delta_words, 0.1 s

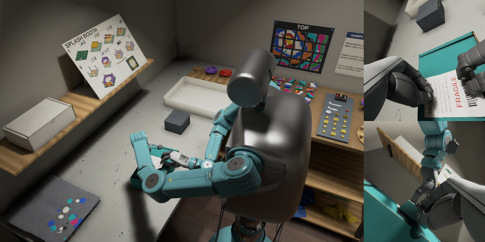R -137 1031 936, -75 57 32, -53 -82 22, 0, tips 16 42 123, 22 51 125, 4 52 124. L -215 1040 967, 1 99 -13, 11 -13 -99, 0, tips 15 -42 124, 21 -51 124, 4 -48 124. Base. Camera 1129, -3 64 77, 100 5 0

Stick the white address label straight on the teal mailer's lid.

R right 0t500499500i500500500 L down 6 near 3 tipaway 0t500496499i501499501m500500501 B500500500
